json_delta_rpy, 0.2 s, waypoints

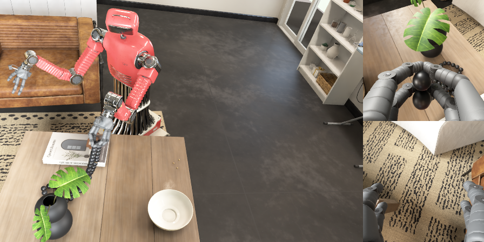R 660 -440 225, 55 -19 -81, -33 -95 0, 126, tips 18 -74 147, 18 74 147, -18 74 147, -18 -74 147. L 727 453 397, 66 18 -73, 26 -97 0, 0, tips 18 4 145, 18 -5 145, -18 -7 144, -18 2 145. Camera 1363 1269 1488, -66 -38 -65, -60 78 16

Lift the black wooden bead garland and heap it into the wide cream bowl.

{"right": {"position": {"x": -0.2, "y": -0.4, "z": -0.3}, "thumb": {"thumb_x": 0.0, "thumb_y": 0.1, "thumb_z": 0.0}, "index": {"index_x": 0.0, "index_y": -0.1, "index_z": 0.0}, "middle": {"middle_x": 0.0, "middle_y": -0.1, "middle_z": 0.0}, "ring": {"ring_x": 0.0, "ring_y": 0.1, "ring_z": 0.0}}, "left": {"position": {"x": -2.5, "y": -1.3, "z": 54.8}, "rotation": {"roll": 0.1, "pitch": -0.3, "yaw": -0.6}, "thumb": {"thumb_x": 0.9, "thumb_y": -25.8, "thumb_z": -18.0}, "index": {"index_x": 0.0, "index_y": 36.9, "index_z": -27.9}, "middle": {"middle_x": 0.0, "middle_y": 35.8, "middle_z": -25.8}, "ring": {"ring_x": 0.0, "ring_y": -35.9, "ring_z": -28.9}}}
